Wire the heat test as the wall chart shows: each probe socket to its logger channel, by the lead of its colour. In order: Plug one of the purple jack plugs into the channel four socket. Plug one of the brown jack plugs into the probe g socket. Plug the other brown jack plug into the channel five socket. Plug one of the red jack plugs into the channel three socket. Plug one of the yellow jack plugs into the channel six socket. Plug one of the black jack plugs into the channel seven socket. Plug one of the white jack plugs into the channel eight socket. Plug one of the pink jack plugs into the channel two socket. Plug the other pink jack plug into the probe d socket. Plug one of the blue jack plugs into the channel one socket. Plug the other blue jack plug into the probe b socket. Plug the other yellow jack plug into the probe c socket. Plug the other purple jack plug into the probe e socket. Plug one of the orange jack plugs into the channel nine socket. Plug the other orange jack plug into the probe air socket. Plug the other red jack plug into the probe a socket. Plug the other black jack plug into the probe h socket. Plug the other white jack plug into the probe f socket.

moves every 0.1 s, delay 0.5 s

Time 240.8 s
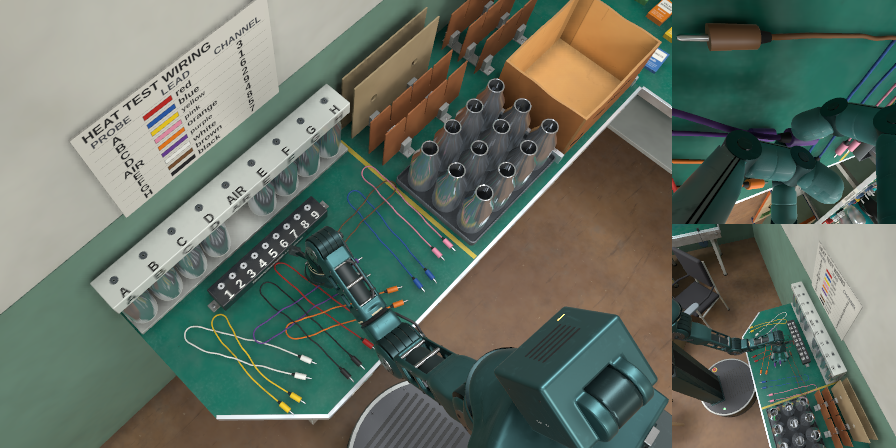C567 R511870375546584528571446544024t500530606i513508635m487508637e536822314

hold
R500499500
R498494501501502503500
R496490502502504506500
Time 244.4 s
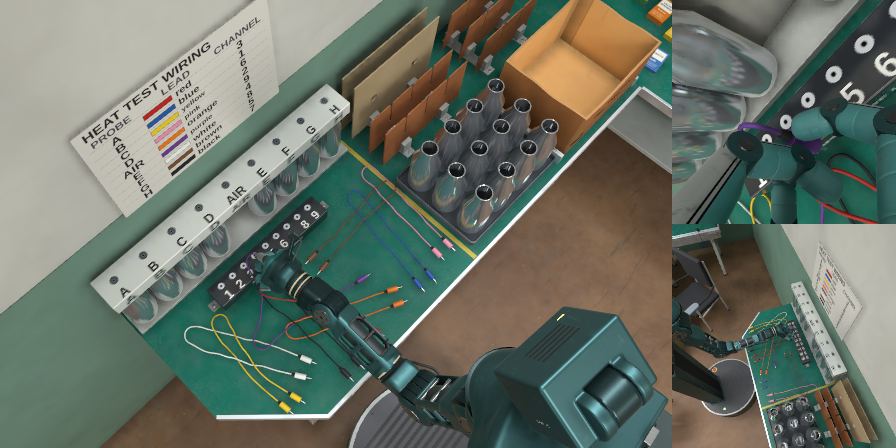C567 R457853374443560556551580467022t500530606i513508635m489507636e548832291

R494509517
R496511511
R499507505
hold
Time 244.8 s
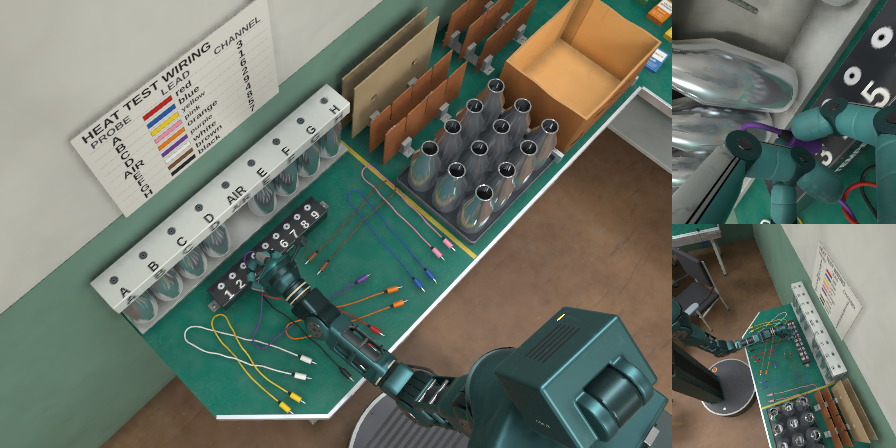C567 R455854377439547563530588464022t500530606i513508635m489506636e545831293

hold
hold
R500500501502500500500
R500500501505500500500
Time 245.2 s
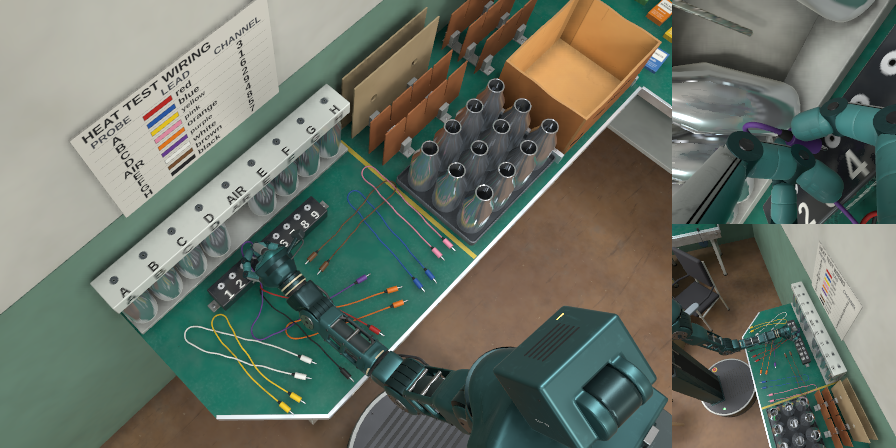C567 R452857383439546564528589464022t500529607i513508635m489506636e540829298

R500499501506500501500
R499499501506500501500
R499499501506500501500
R499499500505500501500
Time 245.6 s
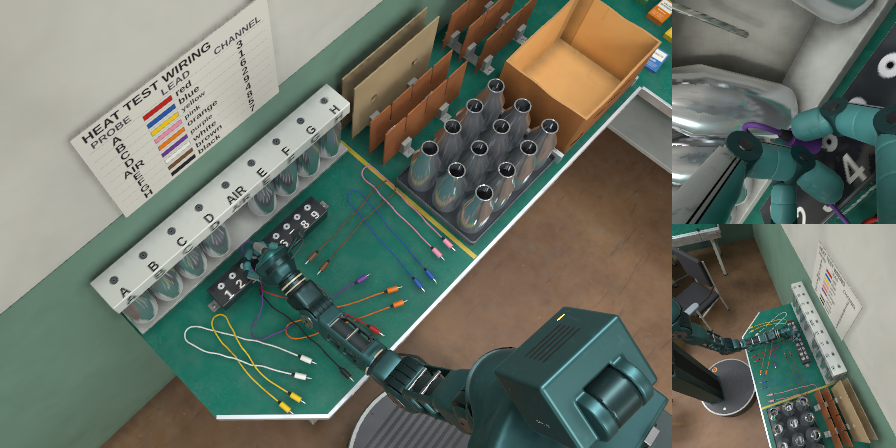C567 R453857384439545565528589464022t500530606i513508635m489506636e540829298

R500499500503500500500
hold
hold
hold
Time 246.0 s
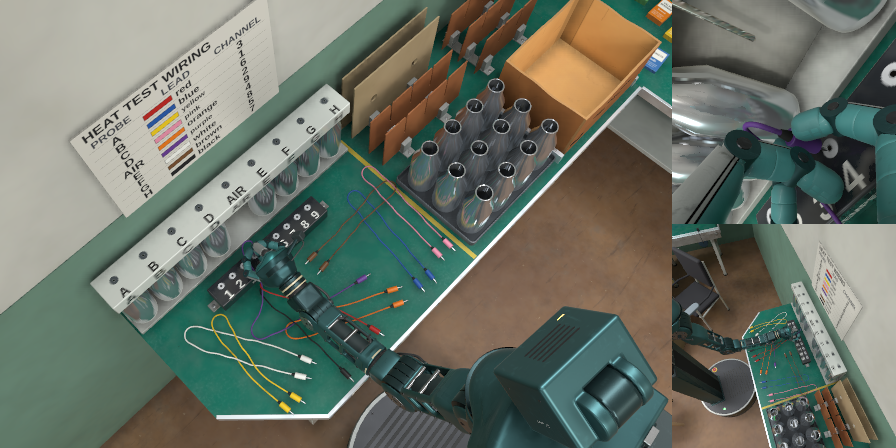C567 R452857384438539568527592472022t500529607i513508635m489506636e539828299

R499502499501500499500
R498503497502500498500
R498504498
R500505499
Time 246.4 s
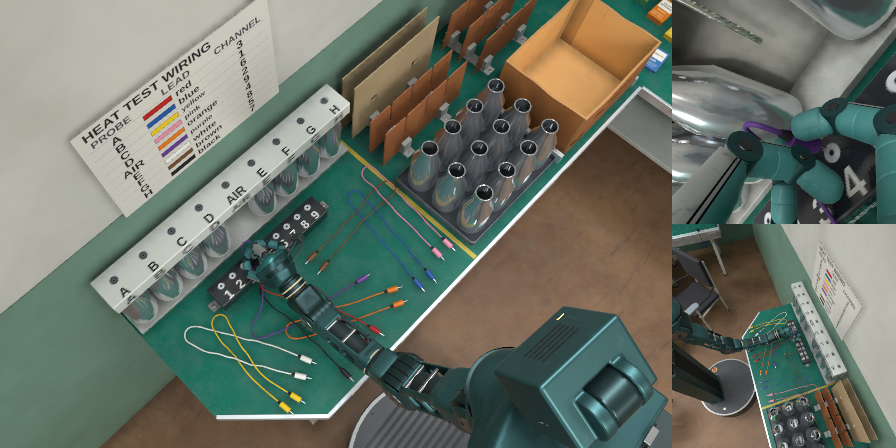C567 R452857384438536570527593476022t500530606i513508635m489506636e539828299

R501506499
R501506498
R501506498
R501507498
R501508499
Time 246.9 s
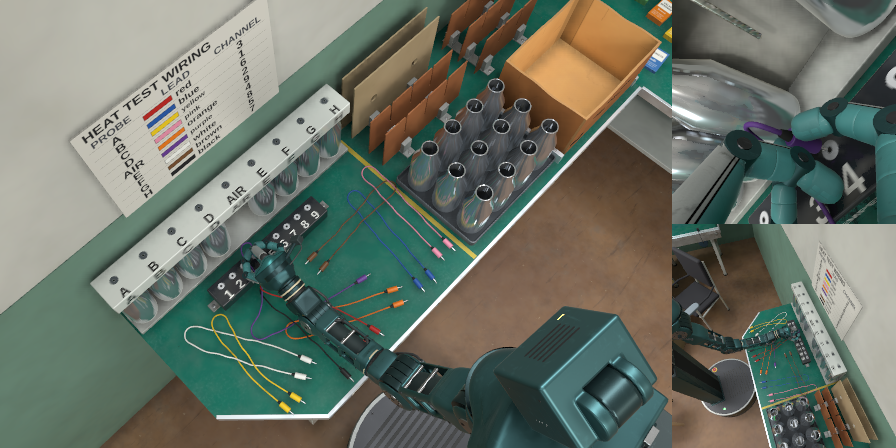C567 R452858383439536570529593478022t500530606i513508635m489506636e538828299

R500510499
hold
hold
R501506499
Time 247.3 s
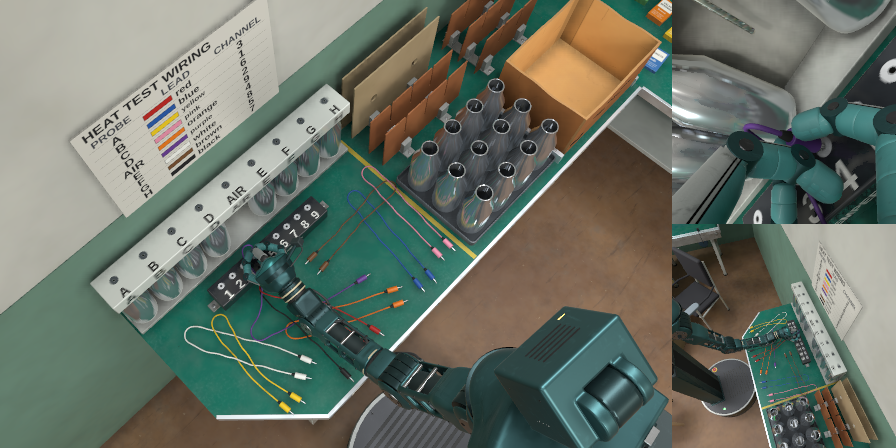C567 R452860383439535571528593478022t500529607i513508635m489506635e538827300

hold
hold
R501509499
R502512498
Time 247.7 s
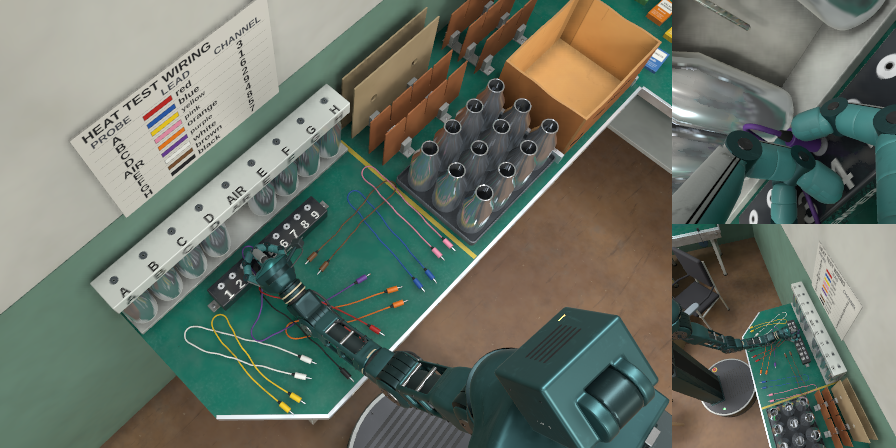C567 R452861383438535571528594478022t500530606i513508635m489506635e537827300

R502514497t500499497
R502516497
R502516499
hold
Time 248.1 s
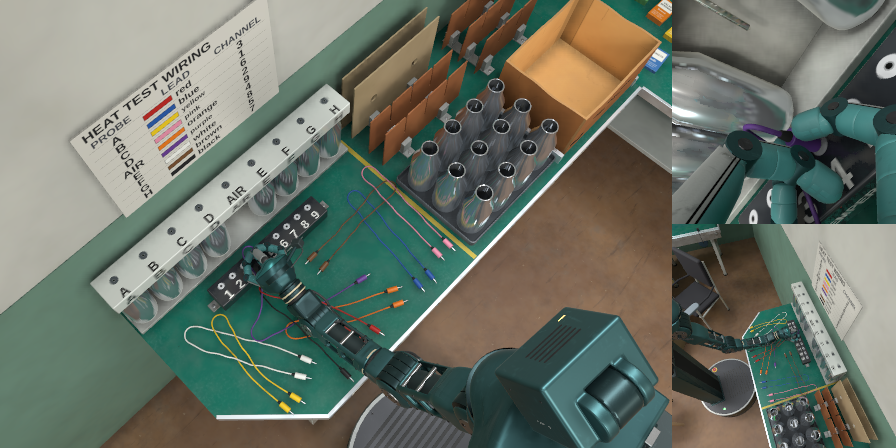C567 R452861383438535571528594478022t500529607i513508635m489506635e537827300

Rt500501501
hold
R502511499
R502508499
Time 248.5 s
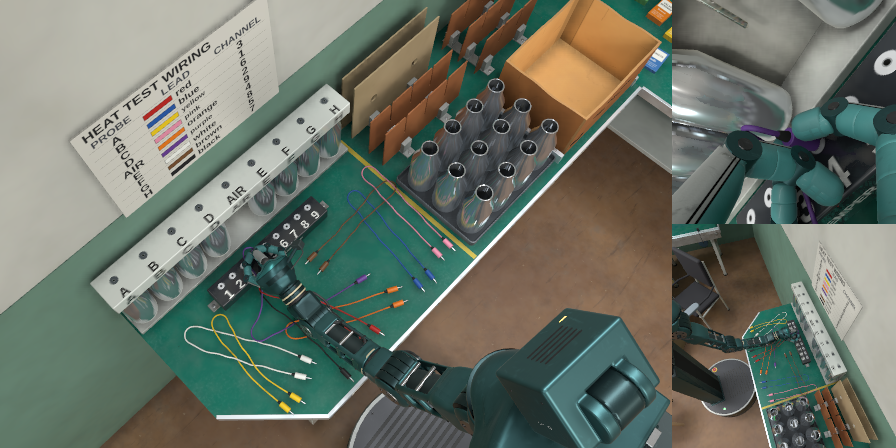C567 R452862383438534571527594479021t500529604i513508635m490506635e535826301

hold
hold
R502504499t500489512i496497502m501499502
R502501500498501499500t500463529i500500502m496502502
R504496500493501498500t500453529i505503502m491505502
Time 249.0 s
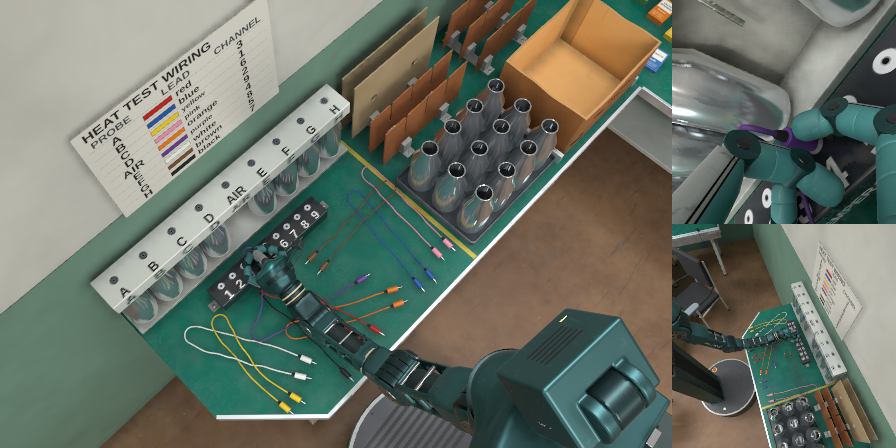C567 R452862383438535571528594478021t500529605i513508635m490506635e536827301

R505490498488500497500t500463518i506504500m490505500
R504486497491500499500t500474510m492505500
R502488497t500482505i502501499m498501499
R499491500t500487503m501499499
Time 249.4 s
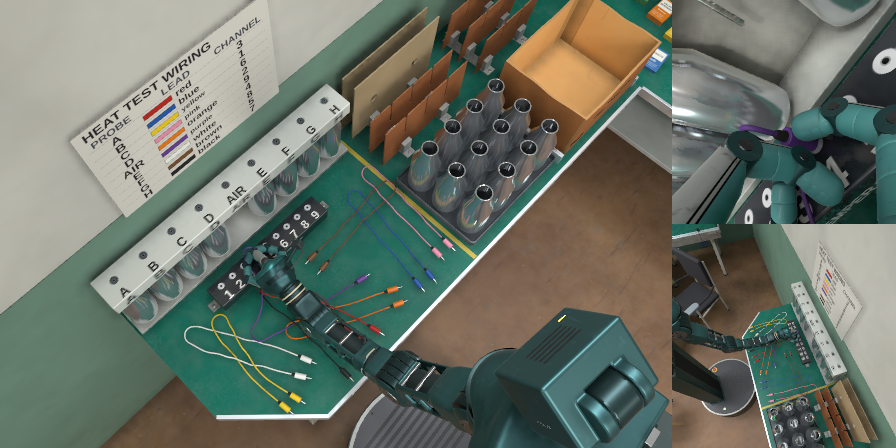C567 R452862383439536571528593478018t500524612i513508637m489506636e537827300

R497494502t500498501
R496496504t500505499m502499500
R496499505t500507499
R497500504t500505499
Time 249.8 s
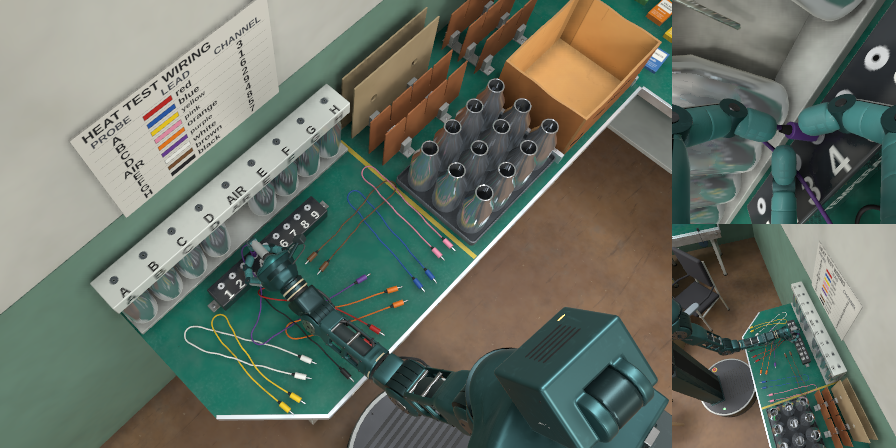C567 R454858381440546566530589466028t500479636i519511637m479512637e542830296

hold
hold
hold
Ri498499501m502499501
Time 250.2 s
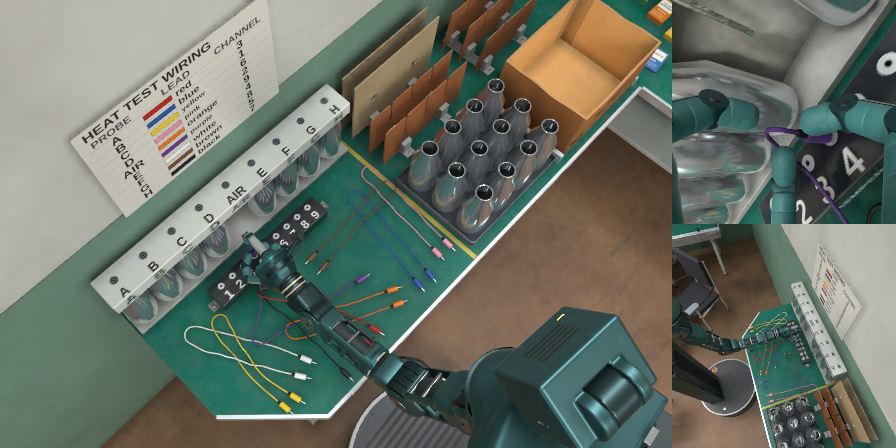C567 R453856383440546566530589466029t500475637i518511636m481511636e541829297

Rm503499501
Ri497498501
Ri497498499m503498499
Ri496498499m504498499
Ri496498499
Ri497498499m504498499
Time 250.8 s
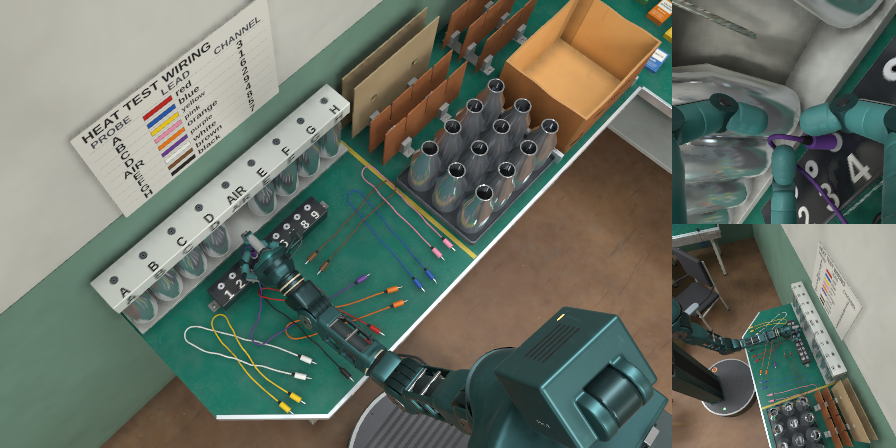C567 R452856383440546566530589466025t500479637i518510637m482510637e540829297

Ri496498499m504498499
Ri496498498m504498498
Rm504498498
Ri496498498m504498498
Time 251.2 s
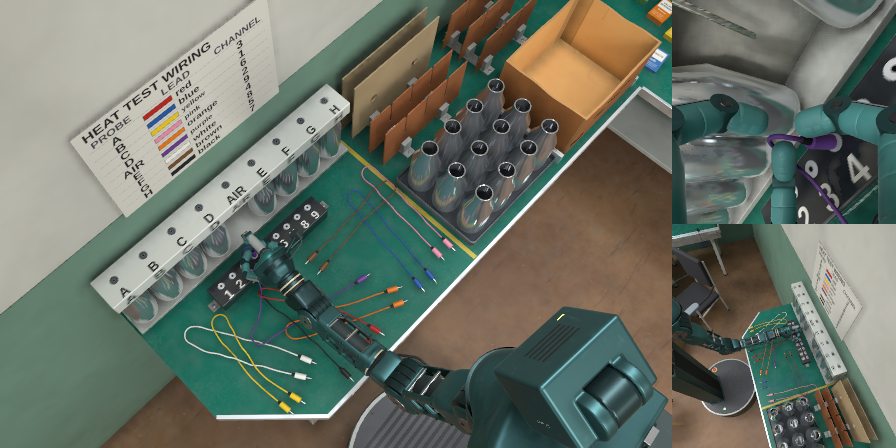C567 R452856383440546566530589466019t500479637i514508637m486508637e541829297

hold
R500501500i497498499m504498498
R500508500i497498498
R500515500i496498498
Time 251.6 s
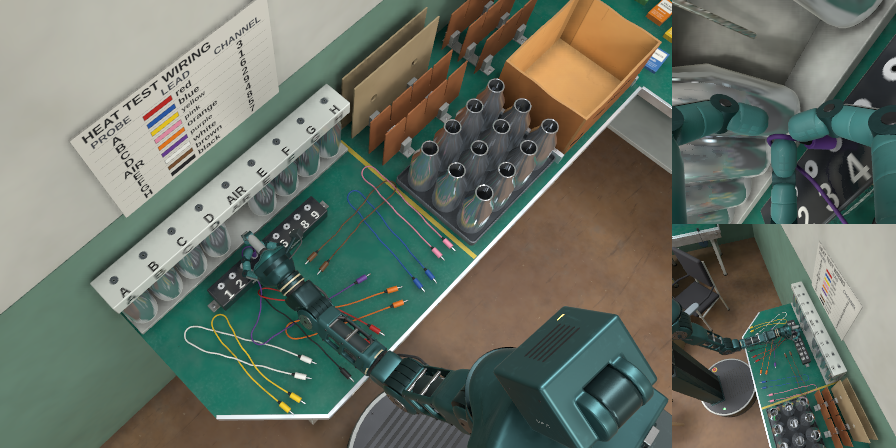C567 R452856383440546566530589466013t500479637i510506635m490506635e541829297

R500519500m504498498
R500522499499499498500
R500522499i497498500
R501520500
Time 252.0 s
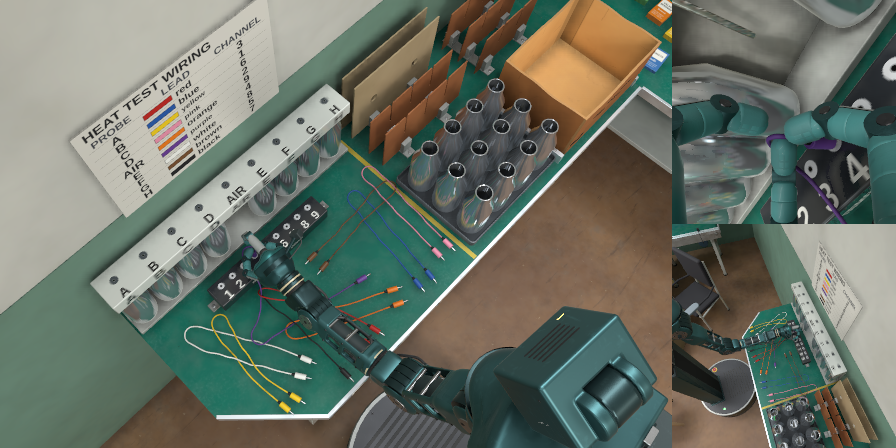C567 R452856383440545566530589466010t500479637i508505634m492505635e540829298

R501520500i498499500
R501519499m502499500
R501514499
R501509499
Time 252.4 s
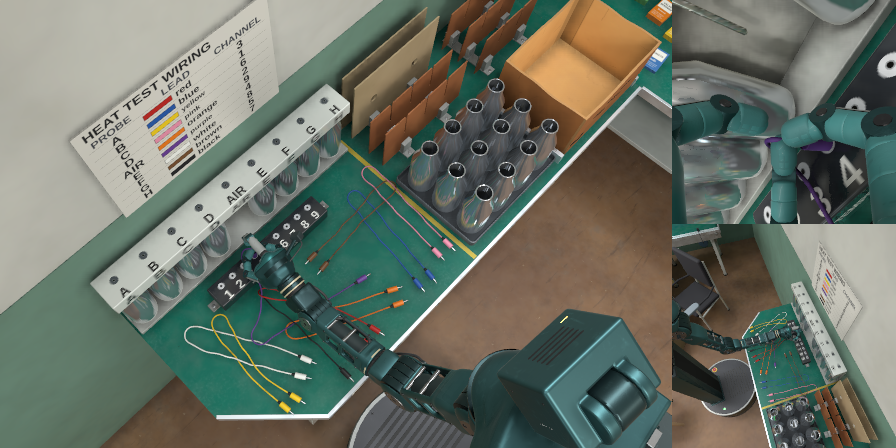C567 R452859383439543567529590468008t500479637i506504633m492504633e538828299

R501508500
hold
hold
R501505499t500503500i511506504m491505503
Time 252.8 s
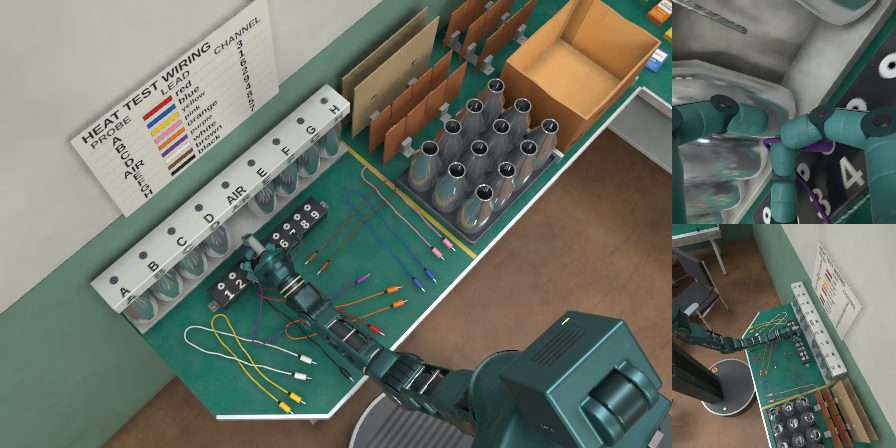C567 R452859383439544566529590468008t500479637i506504632m492504633e539828299

R503502498t500500499i516509504m487508503
R509500491500500498500t500499500i517510504m486508503
R513492484503500495500i508505502m493504501
R513489480508497484500i501500500m499500500
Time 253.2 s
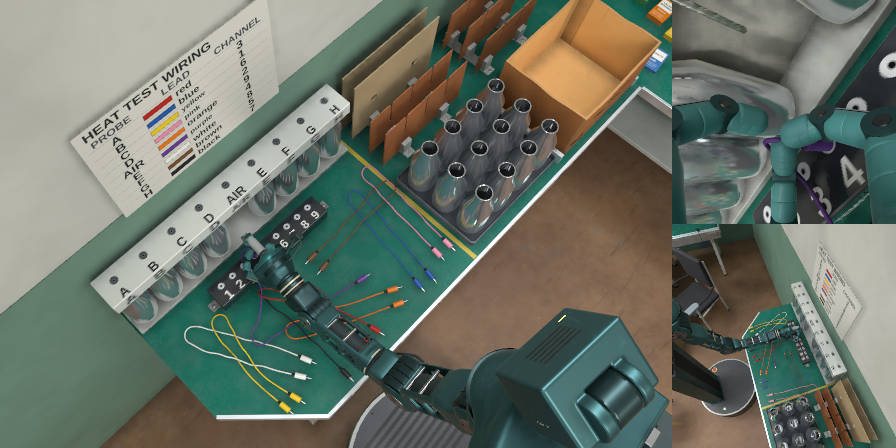C567 R452859383440545566530589467008t500479637i506503633m492505634e539828299

R508486481514494474500i497498500m502499500
R503488486517492470500
R500491489518491469500
R500492491518490470500m501499500
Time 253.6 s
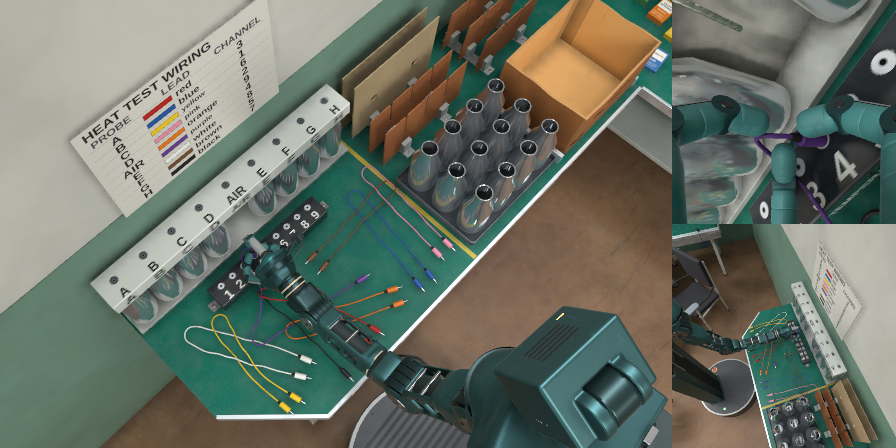C567 R455859381441547566533588467029t500479636i521512637m480512637e544830294

R501492491519488471500
R503494493519486471500
R504496495519486472500
R505499498519484473500
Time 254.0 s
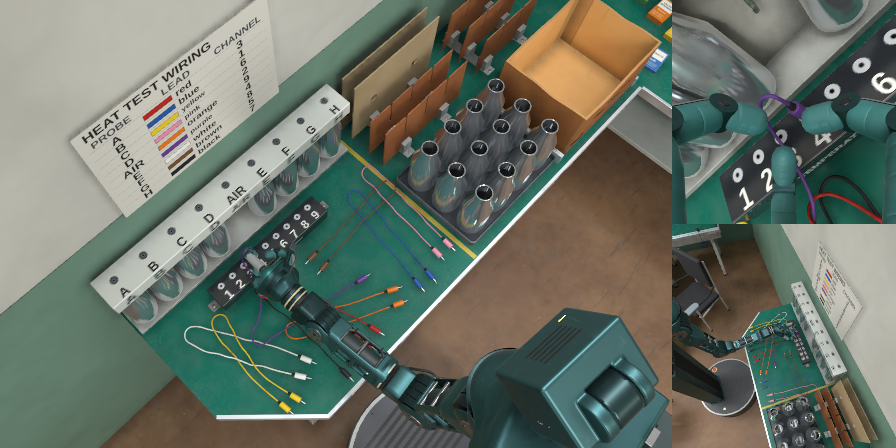C567 R458854374454552572567573489028t500478637i519511637m481511637e548832290

R507502500519482473500
R508503501520481475500
R508503502520479477500
R508504504520478478500
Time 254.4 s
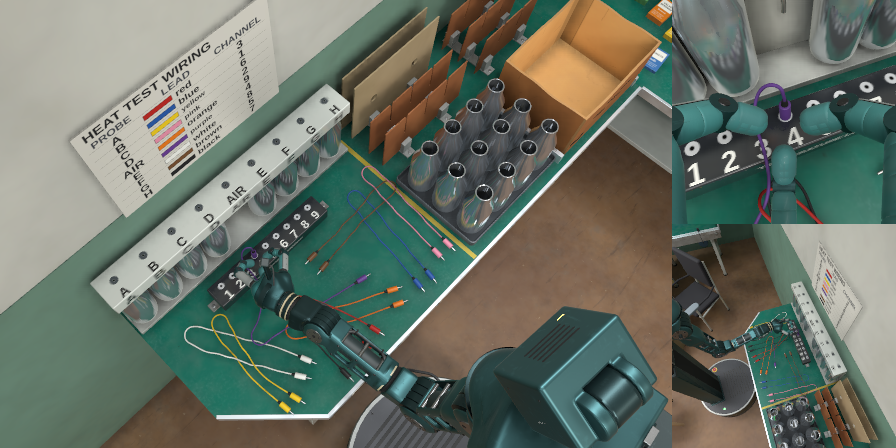C567 R459851371463549579591535521026t500478637i519511637m482511637e549832289

R508505505520477479500
R508507506520475481500
R509507507520474482500
R511507507520474483500
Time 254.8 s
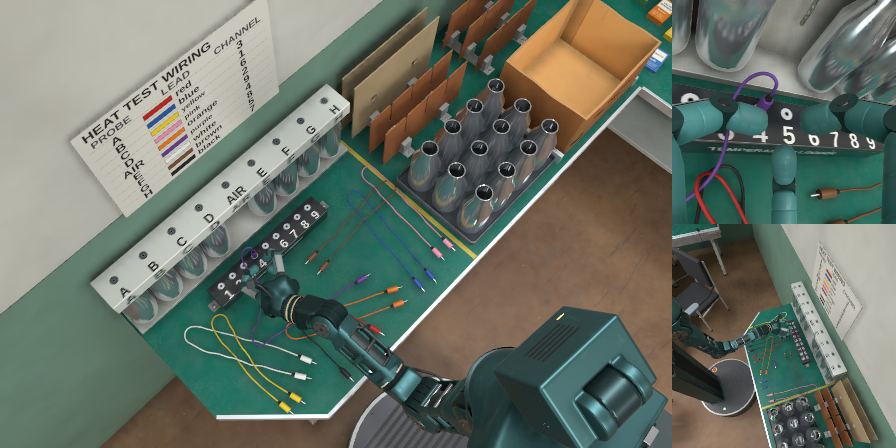C567 R462851370458539582586488549026t500478637i518511637m482511637e551833289

R512507507519473484500
R513508508519472485500
R515509509519472485500
R517510509519472485500
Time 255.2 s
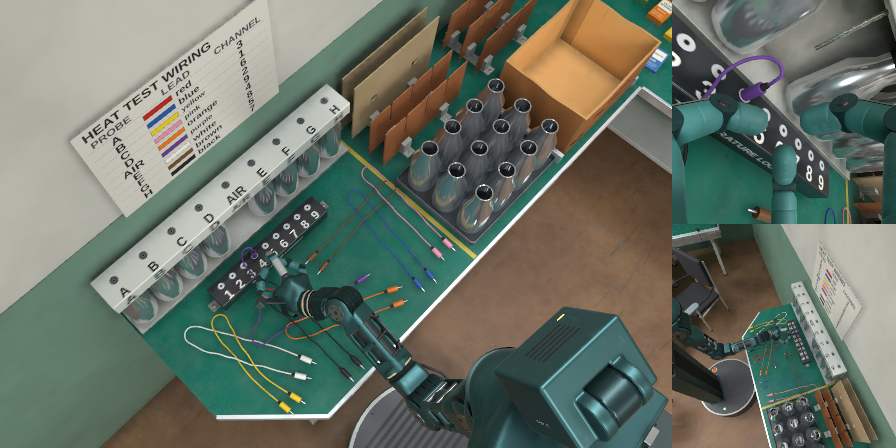C567 R465854372440530574554448566026t500478637i518511637m482511637e552832292

R519510509518471485500
R520509509517470485500
R520509510517470485500
R519508511517470485500
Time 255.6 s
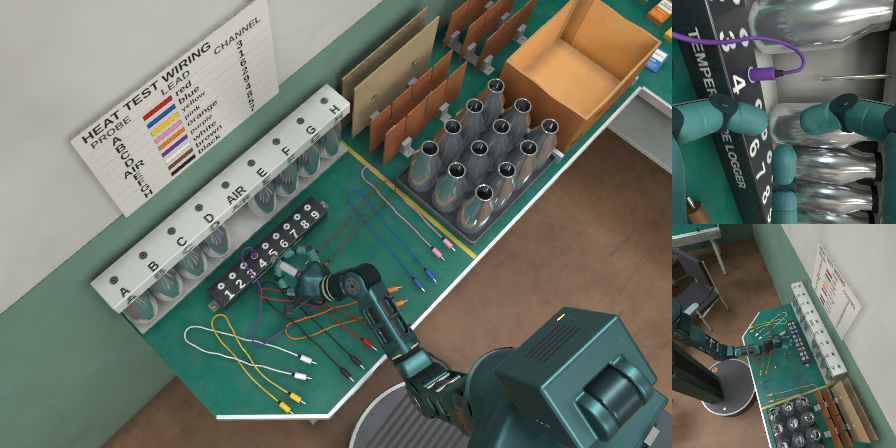C567 R471857375420528553511421560026t500478637i518511637m482511637e551831299

R518507511516470485500
R517506510515470484500
R514505510515470484500
R510504509515470485500
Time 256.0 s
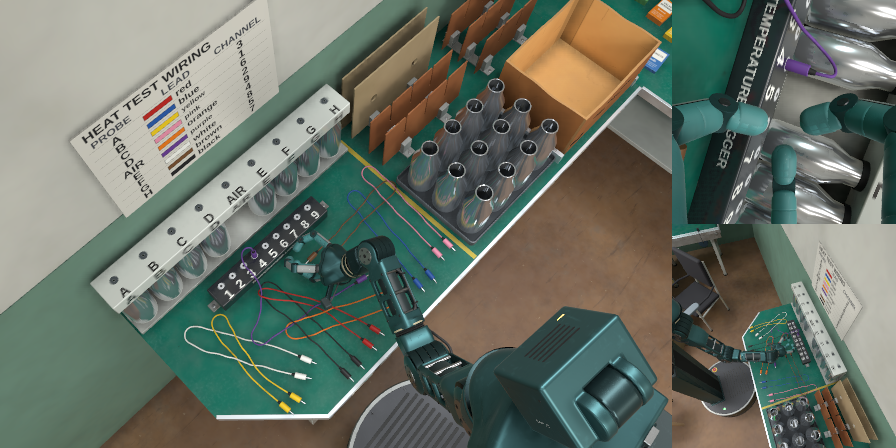C567 R479861378410537522471410531026t500478637i518511637m482511637e550826311

R506504508515469485500
R503504507514470485500
R501503506512472486500
R500502504509478489500
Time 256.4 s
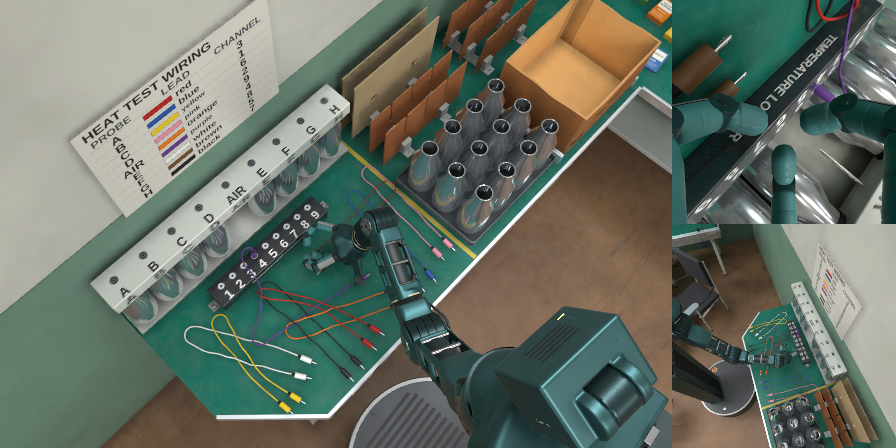C567 R488866383419558489444419485026t500478637i518511637m482511637e547819324

R500502502506485492500
R500501500504492496500
hold
hold
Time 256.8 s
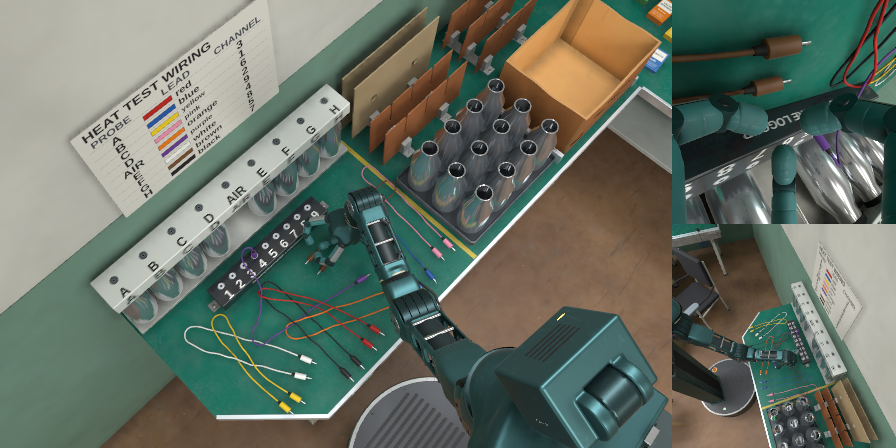C567 R491868385440575472444436448026t500478637i518511637m482511637e540811332

hold
Rt500508508
Rt500509506
Rt500517497
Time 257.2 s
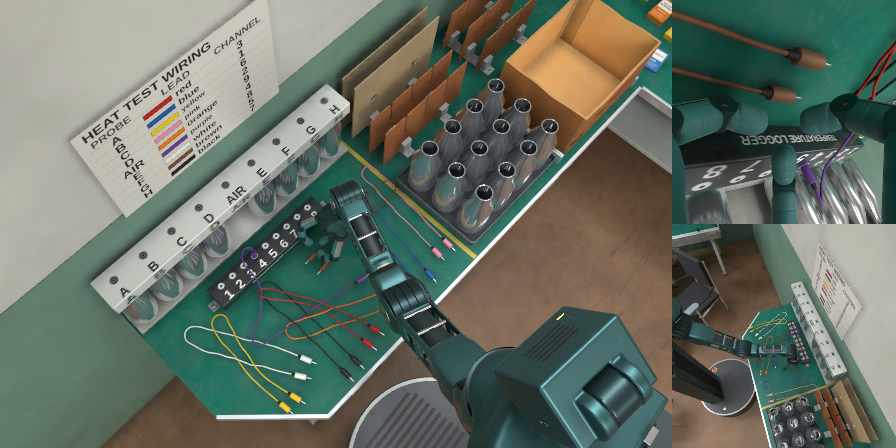C567 R491868386454583468450446432026t500478637i518511637m482511637e537809333

Rt500521489
Rt500521488
Rt500519486
Rt500517484
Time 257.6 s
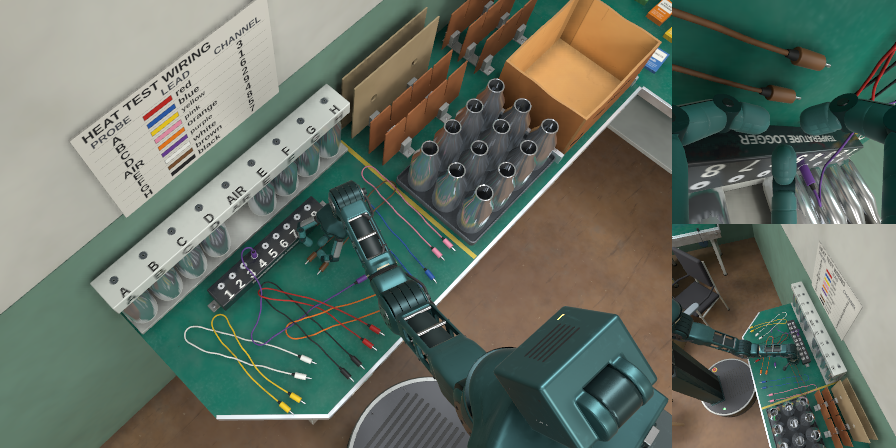C567 R491868386454583468450446432023t500484643i518511637m482511637e537810332

Rt500516483
Rt500514484
Rt500510488
hold
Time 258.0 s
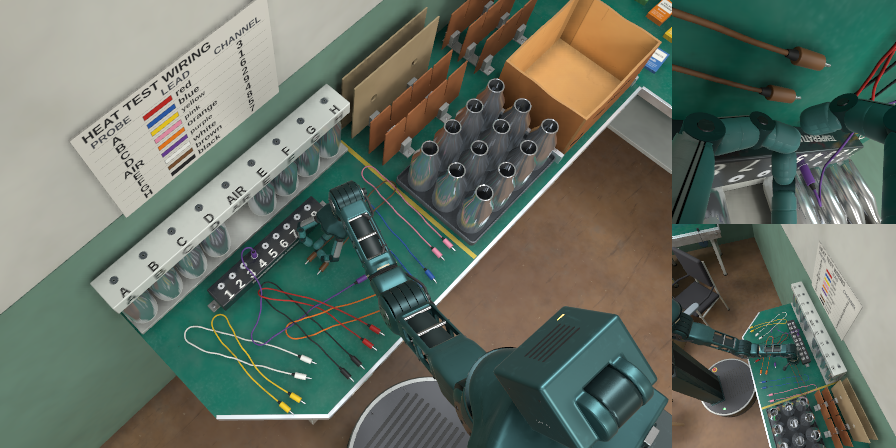C567 R491868386454583468450446432018t500509629i518511637m482511637e537810332

hold
R500509500499500499500
R500517499498501497500
R500519499498501497500
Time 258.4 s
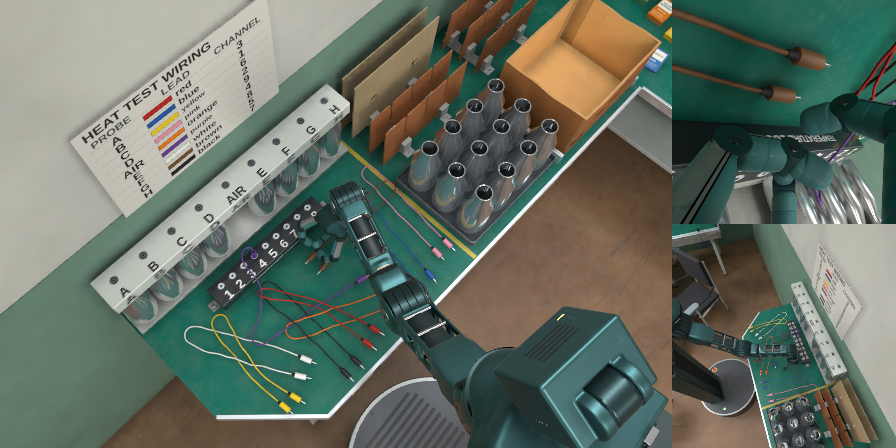C567 R491868386454583468450446432030t500527609i518511637m482511637e537810332

R500518500498500498500
R500515500498500498500t500500499
R500511500499500498500t500500498
R500506500
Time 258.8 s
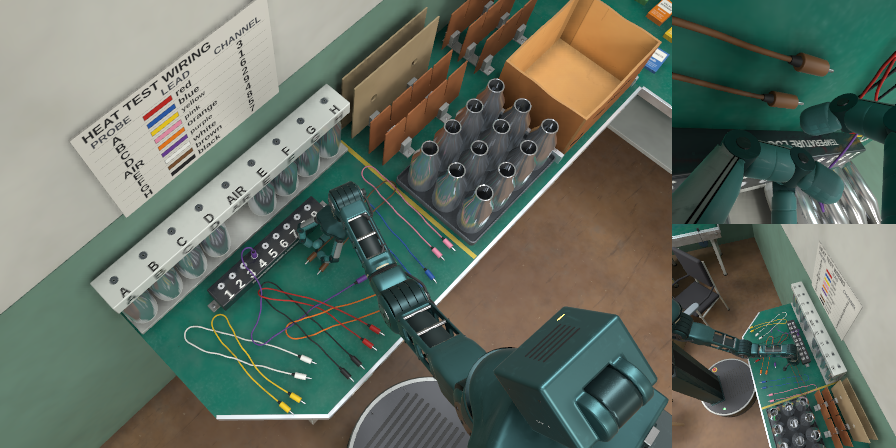C567 R491872386455583467449446433032t500529606i518511637m482511637e536808334

hold
Rt500500501
hold
Rt500500502
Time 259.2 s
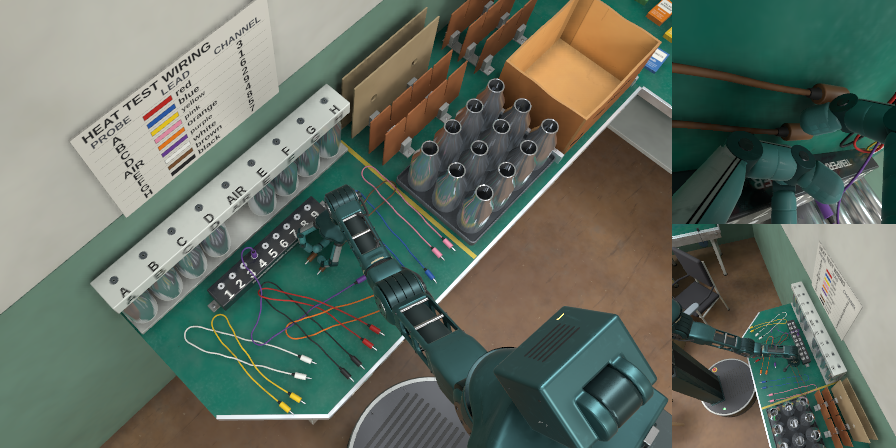C567 R491878386457583465447445435031t500529605i518511636m482511637e534804337

Ri494496502m506496502
Ri493496502m507496502
Rt500500498
Rt500499497
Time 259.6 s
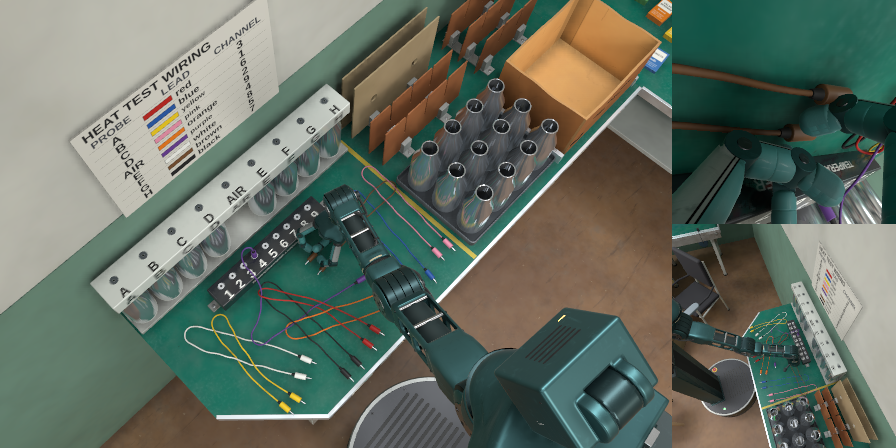C567 R491878385458583465447446435031t500530605i518510636m482511637e534803337

hold
hold
hold
R501505499t500501501
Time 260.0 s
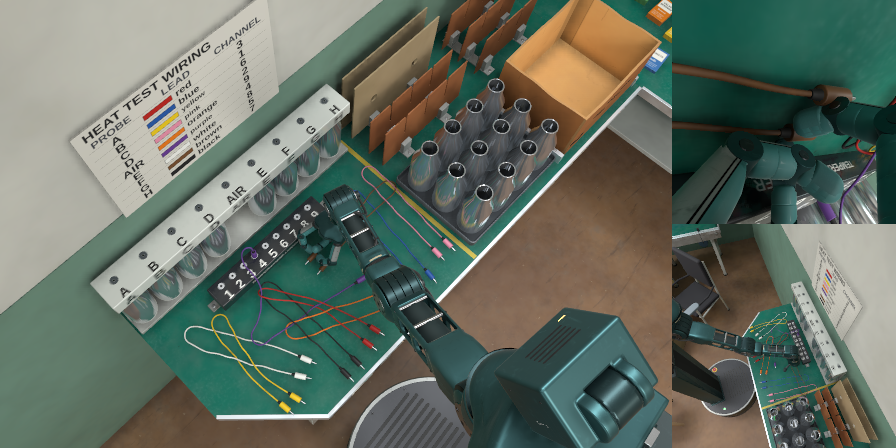C567 R491878386458584465447446435024t500529605i514508638m487508639e533803338

Rt500501502
Rt500501502m502499499
Rt500500502
hold
Rt500499498
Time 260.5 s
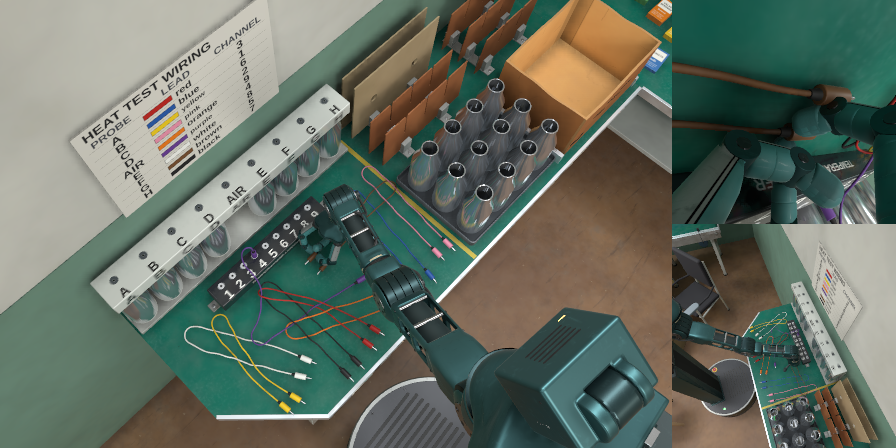C567 R491878386458584465447446435023t500529604i513508639m487508640e533803338

R501504499
R501498499
R501490499
R500482500i496498499m503499499
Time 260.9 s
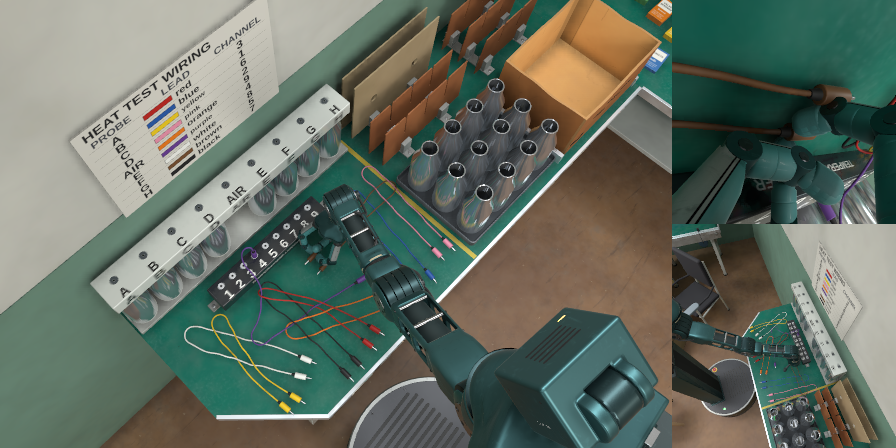C567 R491878386458584465447446435024t500529606i513508639m487508640e533803338

R500480499t500501501i495497500m503499499
R500486499m503499499
Rt500501502i495496500m503499498
Ri494496499m504499498
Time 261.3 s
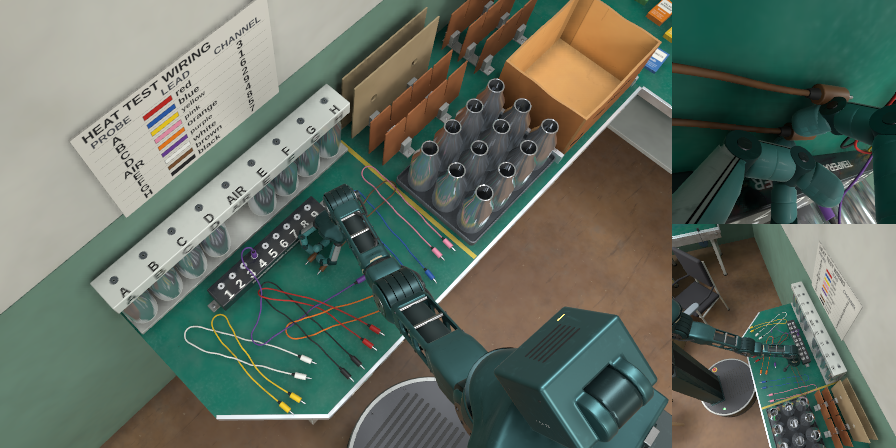C567 R491876385458584465447446435023t500529604i513508639m487508640e534805336

hold
hold
hold
R500496500502498500500
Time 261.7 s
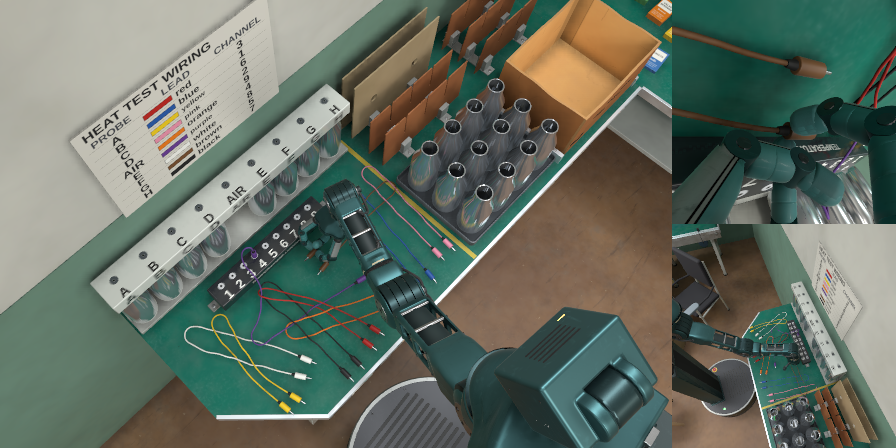C567 R491870385458584465447446435023t500529605i512507641m486508641e535806335

R499494501506496500500
R498495500510494500500
R497496500513492500500
R497497500514490500500
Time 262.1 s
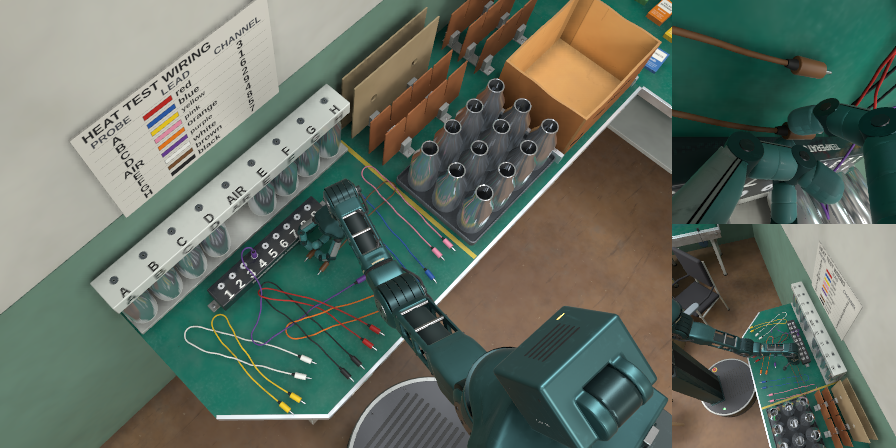C567 R491871385458584465447446435023t500530606i511506643m485508641e535806335

R497497499515490501500
R496497499515491501500
R495497499515492501500
R494497498515491501500
